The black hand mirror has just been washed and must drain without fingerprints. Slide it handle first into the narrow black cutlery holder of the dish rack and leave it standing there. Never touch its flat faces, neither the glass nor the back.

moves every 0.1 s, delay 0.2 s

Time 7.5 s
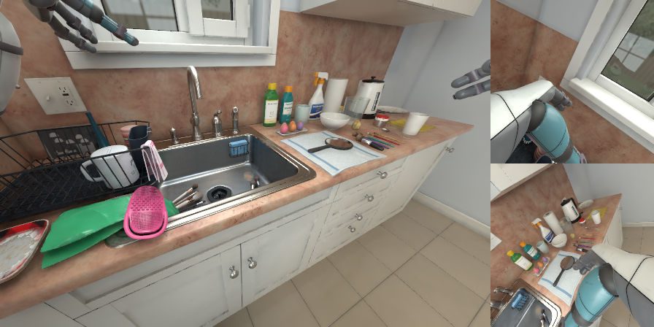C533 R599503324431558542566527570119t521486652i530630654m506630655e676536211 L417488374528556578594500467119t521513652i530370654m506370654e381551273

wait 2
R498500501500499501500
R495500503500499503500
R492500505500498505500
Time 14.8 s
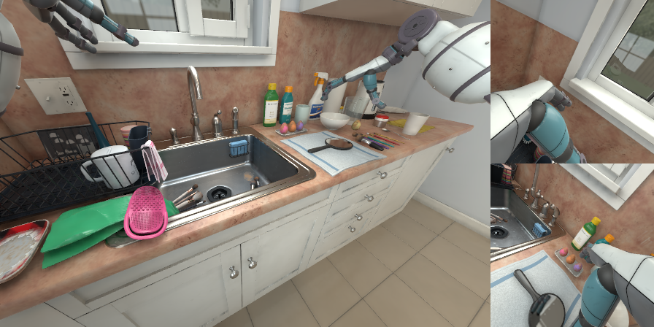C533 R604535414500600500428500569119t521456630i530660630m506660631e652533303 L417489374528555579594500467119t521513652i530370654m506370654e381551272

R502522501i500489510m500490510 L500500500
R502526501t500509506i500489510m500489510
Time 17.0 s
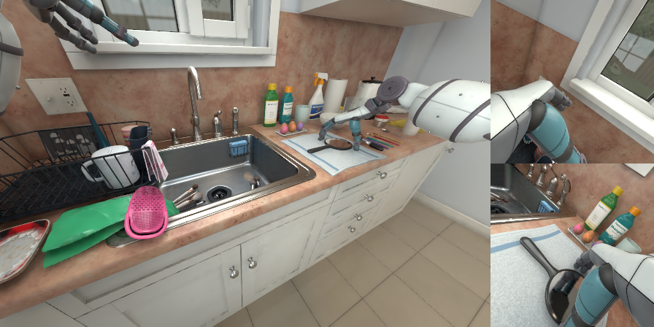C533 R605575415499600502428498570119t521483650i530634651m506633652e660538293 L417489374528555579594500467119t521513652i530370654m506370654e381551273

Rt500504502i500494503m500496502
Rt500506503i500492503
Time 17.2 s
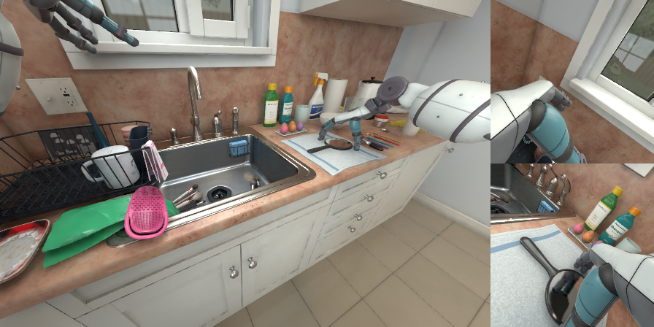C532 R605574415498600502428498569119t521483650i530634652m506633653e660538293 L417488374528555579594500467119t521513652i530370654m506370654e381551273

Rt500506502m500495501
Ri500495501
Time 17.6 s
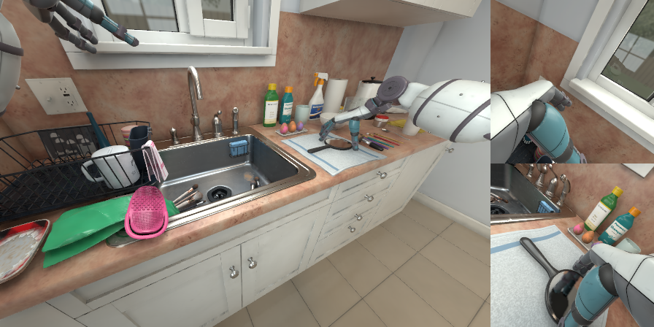C532 R605574415498600502428498569119t521486652i530628654m506631653e660538293 L417488374528555579594500467119t521513652i530370654m506370654e381551273

Rt500504501i500493500
Rt500504501i500494500
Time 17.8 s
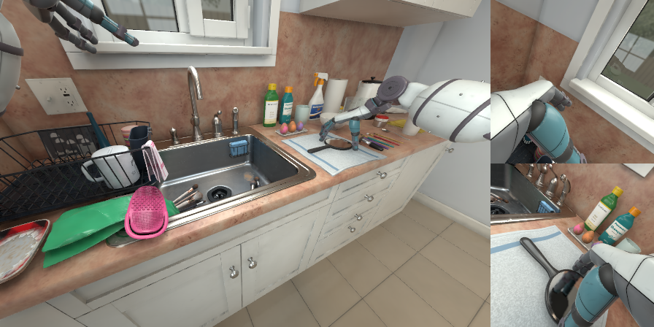C532 R605574415499600501428498569119t521488652i530626654m506631653e660538294 L417488374528555579594500467119t521513652i530370654m506370654e381551273

Rt501507501i500492501m500501500
Rt501509501i500492501
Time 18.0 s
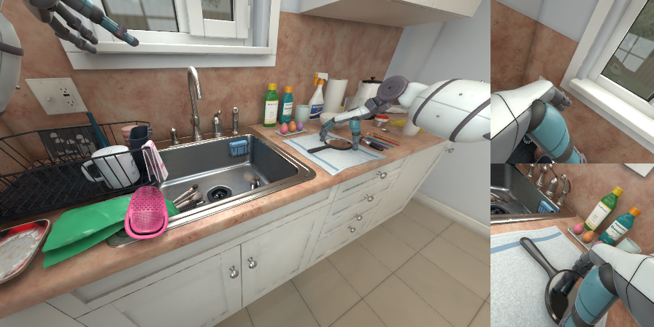C532 R605574415499600501428498569119t521488652i530623654m506631653e660538294 L417488374528555579594500467119t521513652i530370654m506370654e381551273

Rt501509501i500492501
Rt500509502i500494501m500499500
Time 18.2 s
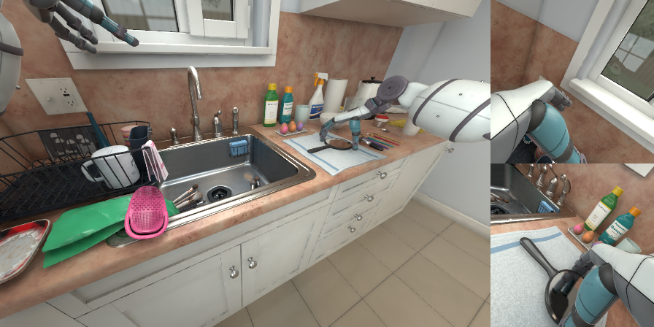C532 R605574415499600501428498569116t521489652i530621654m506631653e660538294 L417488374528555579594500467119t521513652i530370654m506370654e381551273

Rt500518503i500487502m500495501
Rt501529503i500480502m500491502
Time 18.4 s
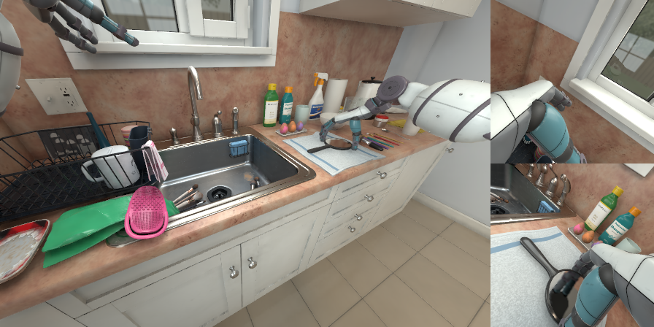C532 R605574415499600501428498569115t521491652i530621654m506632653e660538294 L417488374528555579594500467119t521513652i530370654m506370654e381551273

Rt501532503i500478502m500490502
Rt502532502i500477502m500491502
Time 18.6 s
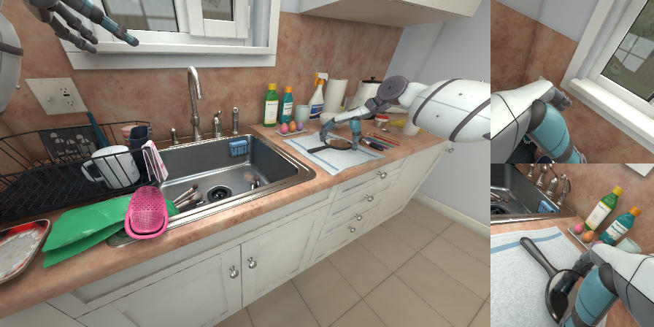C532 R605574415499600501428498570112t520492653i530621654m506630653e660538294 L417488374528555579594500467119t521513652i530370654m506370654e381551273

hold
Rt502531502
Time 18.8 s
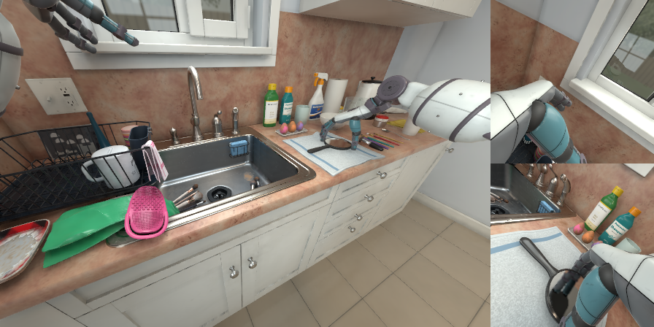C532 R605574415499600501428498569110t520494653i530621654m506627654e660538294 L417488374528555579594500467119t521513652i530370654m506370654e381551273

hold
hold
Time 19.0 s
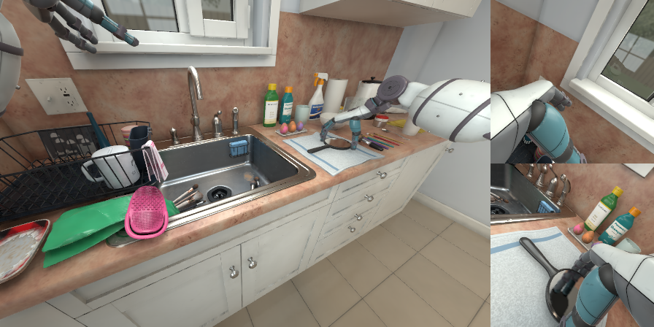C532 R605574415499600502428498569109t520495653i531622654m506626654e660538294 L417488374528555579594500467119t521513652i530370654m506370654e381551273

R501507500 L501499502
R501504500e500497500 L501495501e507501505
R501498501e500493500 L501490501e513501508
R501491501e499488501 L501485500e515497508
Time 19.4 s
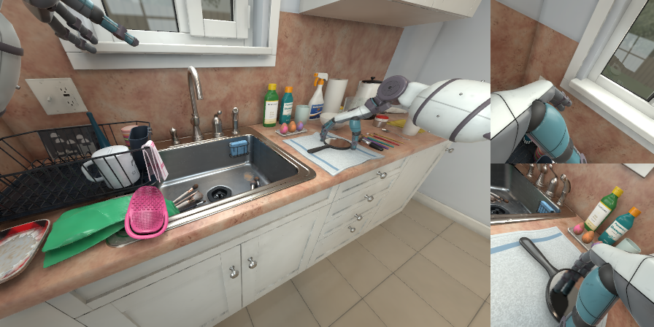C532 R605574415499600502428498569108t520495653i531622654m506626654e660538293 L417488374528555579594500467119t521513652i530370654m506370654e382551274

R500483500500500500500e499486501 L501481500e515492507
R499475499e499485501 L500477499e515488507
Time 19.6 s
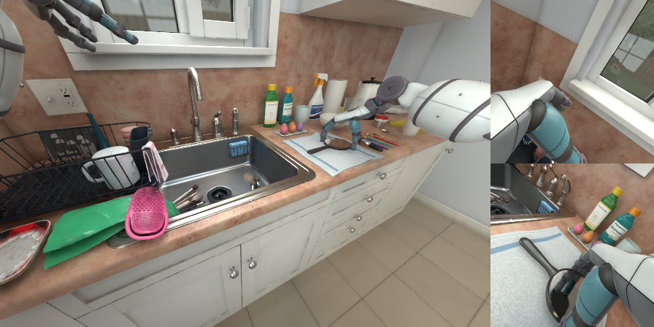C533 R605575416499600501428499569107t520495653i531622654m506624655e659538294 L417487375528555578594500467119t521513652i530370654m506370654e384552275

R500474499e499485501 L500475499e515486506
R500473500e498483502 L500476499e513484505
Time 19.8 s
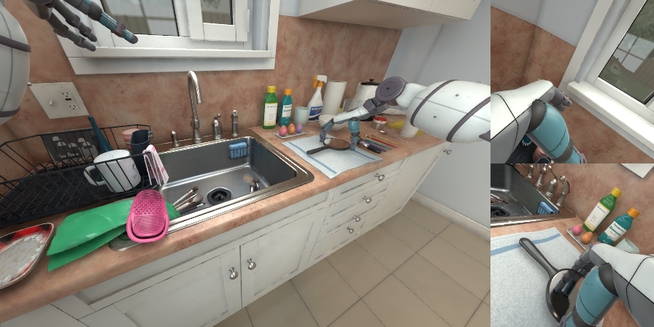C533 R604575416499600501428498569107t520495653i531622654m506624655e659538294 L417487375528555578594500467119t521513652i530370654m506370654e387553278

R500478500e499482501 L500479500e510485502
R499477500e499482501 L500479500e509484502
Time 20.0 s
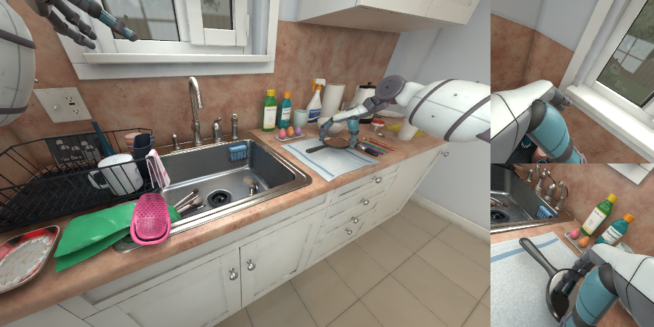C533 R604574417499600501428498569107t520495653i531622654m506624655e658540296 L416486376528555579594500467119t521513652i530370654m506370654e390554280

R500479500e499483501 L499479500e508484501
R500475500e498483501 L500477500501500501500e509482502
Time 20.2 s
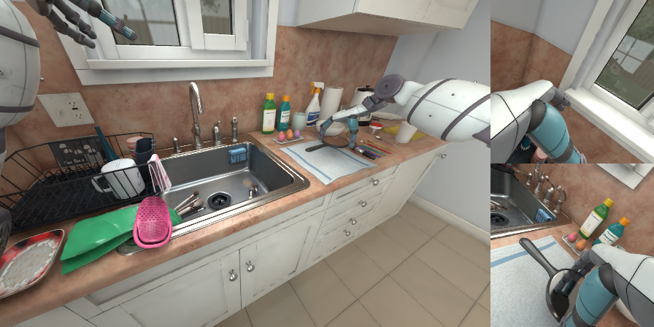C533 R603574418499600501428498569107t520495653i531622654m506624655e657540297 L416486377528555578594500467119t521513652i530370654m506370654e391555281

R500476500e499482501 L501476500e509481502
R500477500e499481501 L501477500e509481502
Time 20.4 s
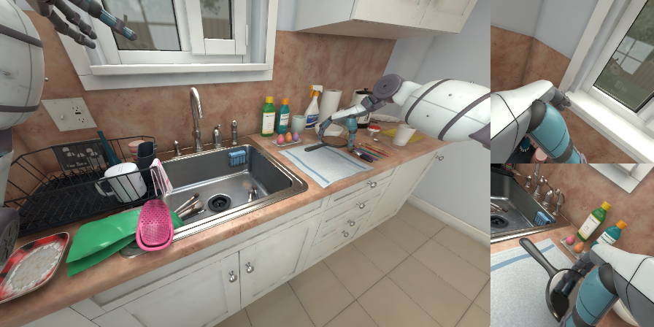C533 R603574419499600501428498569107t520495653i531622654m506624655e657541298 L415486378528555579594500467119t521513652i530370654m506370654e392556283

R500478500e499482500 L500479499e508482501
R500477500e499482500 L500478499e508480501
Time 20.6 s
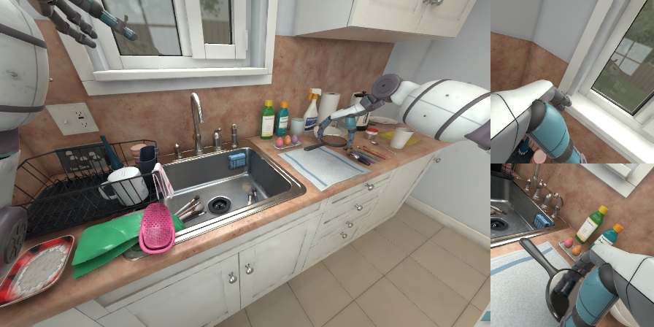C533 R603573420499600501428498569107t520495653i531622654m506624655e656542299 L415485379528555579594501466119t521513652i530370654m506370654e394557284

R500476500e499482501 L500477500e508479501
R500477500e499482500 L500477500e508480501
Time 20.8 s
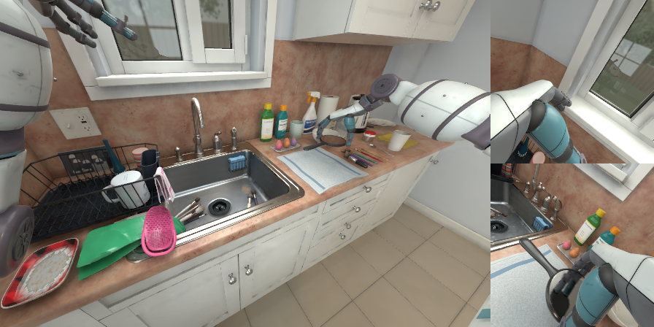C533 R602574421499600501428498569107t520495653i531622654m506624655e655543300 L415485380528555579594501466119t521513652i530370654m506370654e395558285

R499479500e499482500 L500478499e508481500
R499477500e499481500 L500478499e508480500
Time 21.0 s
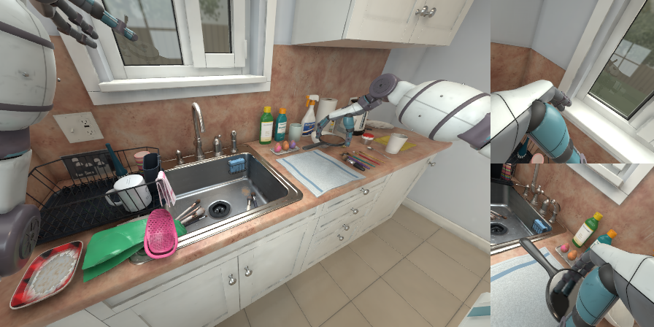C533 R602573423499600501428498569107t520495653i531622654m506624655e654544302 L414485381528555579594501466119t521513652i530370654m506370654e396558287

R500477500e499482500 L500478499e508480499
R500475499501500500500e499482500 L500477499e509479499
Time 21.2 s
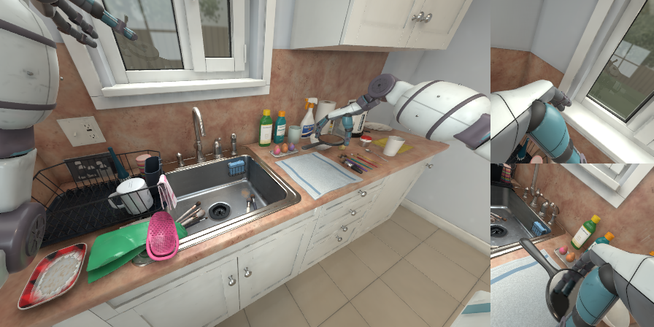C533 R601574424499600501428498569107t520495653i531622654m506624655e654545303 L413486382528555579594501466119t521513652i530370654m506370654e397559288

R500476499e499481499 L500476499e510479498
R500475500e498479500 L501475499e510477498
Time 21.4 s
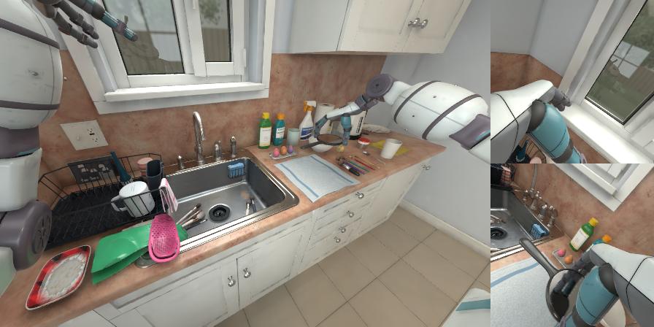C533 R600574425499600501428498569107t520495653i531622654m506624655e653546304 L413486383528555579594501466119t521513652i530370654m506370654e398560289

R500477500e498480500 L501477500e510479497
R500477500e497481501 L500477500e511479497
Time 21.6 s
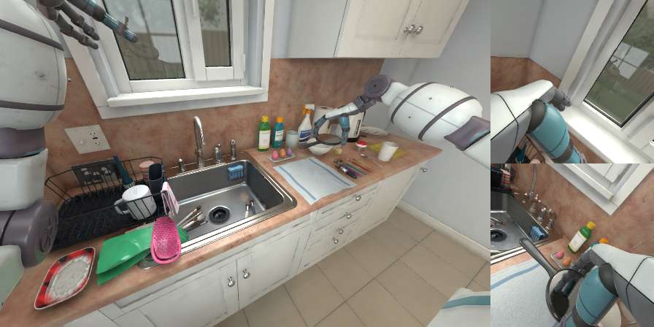C533 R599575427499600502428498569107t520495653i531622654m506624655e651548306 L412486385528555579594501466119t521513652i530370654m506370654e399561291

R500478499e497483500 L499479500e512480496
R500479499e496483500 L500480500e514481495
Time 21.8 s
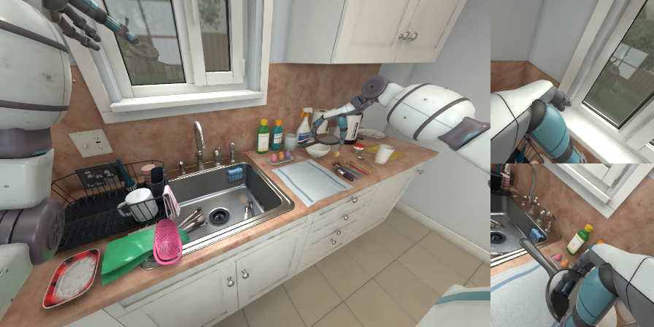C533 R598575429499600502428498569107t520495653i531622654m506624655e650550308 L411487387528555579594501466119t521513652i530370654m506370654e400562292

R500482500e495483500 L500484501e515483494
R500487500499500500500e494485500 L500488502e514486492
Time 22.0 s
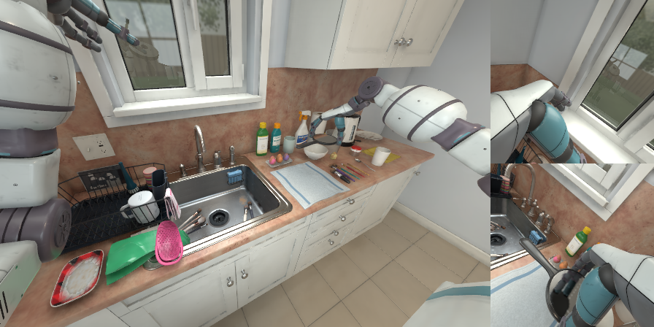C533 R597577432499600502428498569107t520495653i531622654m506624655e648552311 L410488390528555579594501466119t521513652i530370654m506370654e402563294

R500494500e494493501 L498496503499499500500e514493494
R499500500499500499500e495501502 L498502503e513499499
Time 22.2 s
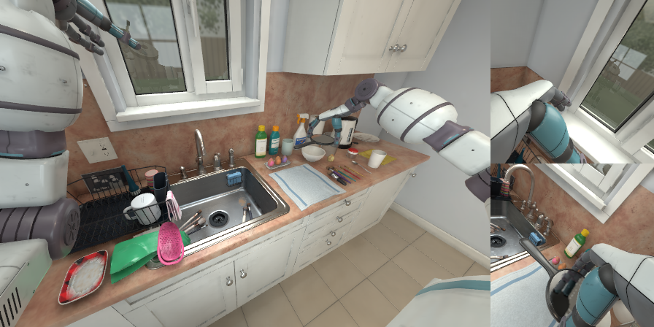C533 R595579435499600502428498569107t520495653i531622654m506624655e645555315 L408491394528555579594501466119t521514652i530370654m506370654e403566296

R499504501 L499506504e509505502
R499501501 L499502502
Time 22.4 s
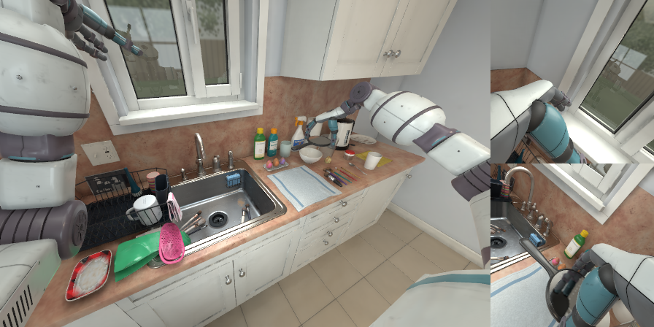C533 R594582438499600501428498569107t520495653i531622654m506624655e643559318 L406494397528555579594500467119t521514652i530370654m506370654e405570298

hold
hold
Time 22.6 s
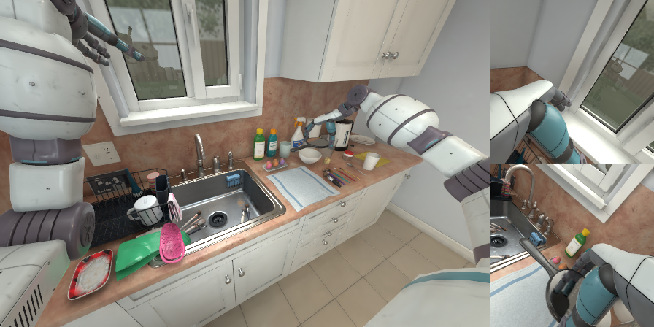C533 R594584438500600500428500569107t520495653i531622654m506624655e643559318 L406497398527556578594500467119t521514652i530370654m506370654e406571298

hold
R494494496501499499500 L503494503e498492501
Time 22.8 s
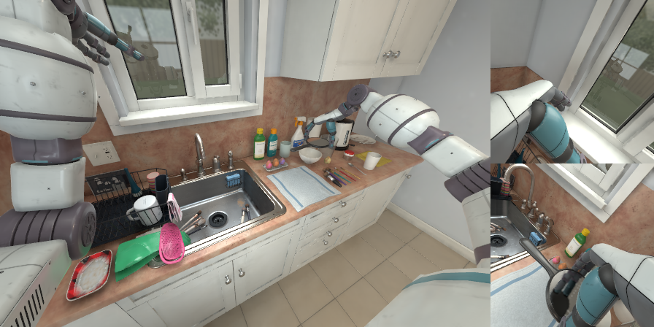C533 R594583438500600501428499569107t520495653i531622654m506624655e643559317 L406496397527556579594500467119t521514652i530370654m506370654e406571298

R486491493503499498500 L505489509499501500500e495482502
R471484486506498496500 L510479516498502500500e490466502
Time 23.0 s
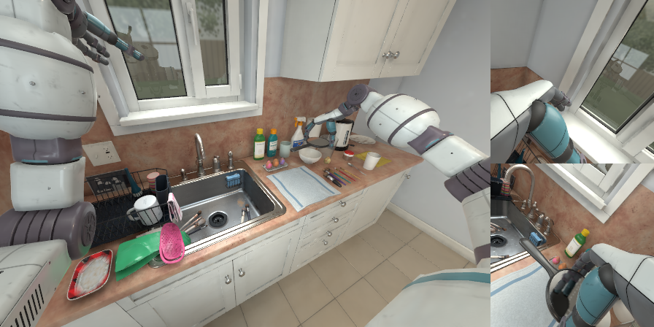C533 R594583438500600501428499569107t520495653i531622654m506624655e643559318 L406496398527555579594500467119t521514652i530370654m506370654e405570299

R460478478508497494500 L513470520498502500500e487452501
R453475473509496493500 L516463521498502500500e488443500
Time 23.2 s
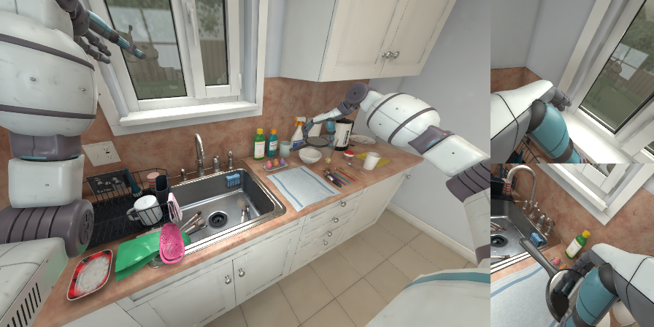C533 R590581436502600503427499569107t520495653i531622654m506624655e644558315 L408493400528556578594500466119t521514652i530370654m506370654e404564298

R452477472509496494500 L517463520498502500500e492441499
R452481473508497494500 L519464520497502501500e496441498
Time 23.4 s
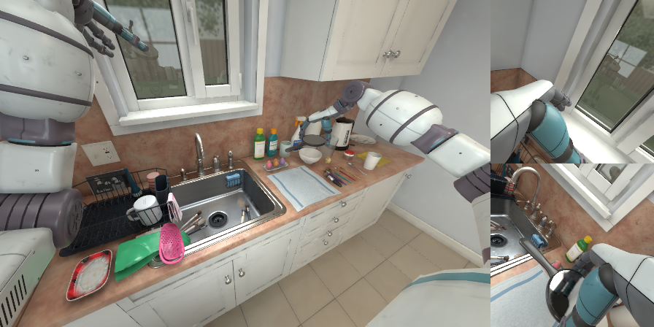C533 R582577431507599510426499567107t520495653i531622654m506624655e646556314 L411487405529558576594500465119t521514652i530370654m506370654e401552299

R452482474508497494500 L520464520497501501500e500440497
R451485474507497495500 L521463518498501501500e505439496
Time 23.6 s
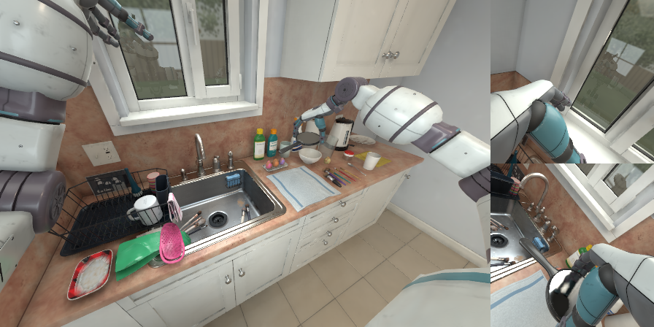C533 R572572427511598516424498565107t520495653i531622654m506624655e646556315 L414480409530560575593499464119t521514652i530370654m506370654e400540299

R451485473507497495500 L521461515498501501500e514443498
R450484473507497495500 L522458511498501501500e525447501
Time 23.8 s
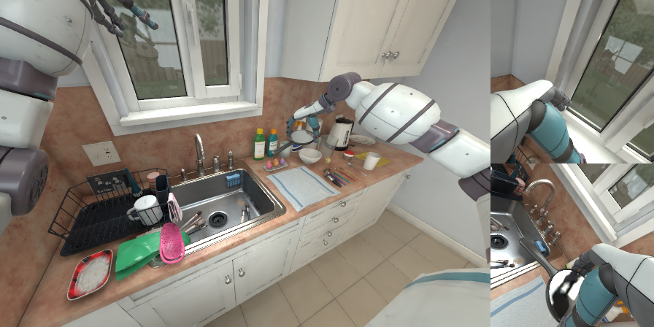C533 R562569421516596522423498564107t520495653i531622654m506624655e645556316 L419473413530562573593499463119t521514652i530370654m506370654e401528298

R449488472507497495500 L524462509497500501500e532453502
R449487474507497495500 L525460508498500502500
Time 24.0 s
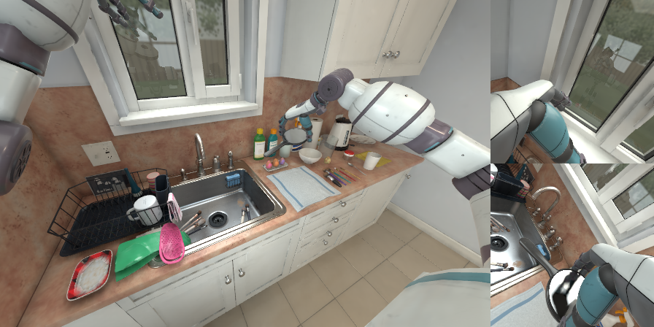C533 R552566416519594527422498562107t520495653i531622654m506624655e642557319 L423465416530564571593499462119t521514652i530370654m506370654e406517298

R450490474507497495500 L524462507498499502500e534451496
R449491475507497494500 L518471504498499502500e526461493
